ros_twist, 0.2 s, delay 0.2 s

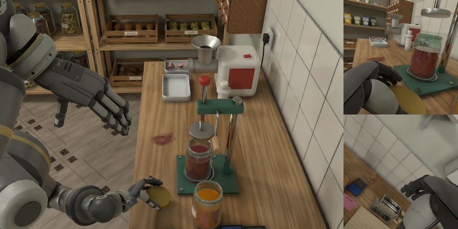R 432 -11 617, 0 0 -100, 100 0 0, 81, tips 13 -10 103, 18 89 104, 3 90 105, -11 90 102, -24 88 86. L 508 268 62, 78 8 -62, -4 -98 -18, 75, tips 13 6 105, 17 -80 105, 4 -83 105, -11 -84 102, -23 -76 91. Camera 550 -396 947, 0 77 -64, 100 -1 -1

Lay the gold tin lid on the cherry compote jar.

right_twist: {linear: {x: 0.000, y: 0.000, z: 0.000}, angular: {x: 0.00, y: 0.00, z: 0.00}}
right_gripper: {position: 0.081}
right_thumb: {thumb_x: 0.000, thumb_y: 0.000, thumb_z: 0.000}
right_index: {index_x: 0.000, index_y: 0.000, index_z: 0.000}
right_middle: {middle_x: 0.000, middle_y: 0.000, middle_z: 0.000}
right_ring: {ring_x: 0.000, ring_y: 0.000, ring_z: 0.000}
right_little: {little_x: 0.000, little_y: 0.000, little_z: 0.000}
left_twist: {linear: {x: 0.057, y: 0.134, z: 0.188}, angular: {x: 0.02, y: -0.50, z: 0.13}}
left_gripper: {position: 0.072}
left_thumb: {thumb_x: 0.000, thumb_y: 0.000, thumb_z: 0.000}
left_index: {index_x: 0.000, index_y: 0.000, index_z: 0.000}
left_middle: {middle_x: 0.000, middle_y: 0.000, middle_z: 0.000}
left_ring: {ring_x: 0.000, ring_y: 0.000, ring_z: 0.000}
left_little: {little_x: 0.000, little_y: 0.000, little_z: 0.000}
